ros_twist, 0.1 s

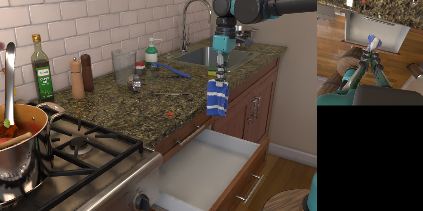R 652 42 1062, -3 5 -100, 41 -91 -5, 3. Camera -126 761 1414, 79 -47 -39, -51 -86 0

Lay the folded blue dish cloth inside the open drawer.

twist: {linear: {x: 0.007, y: -0.017, z: -0.172}, angular: {x: 0.12, y: 0.02, z: -0.01}}
gripper: {position: 0.000}
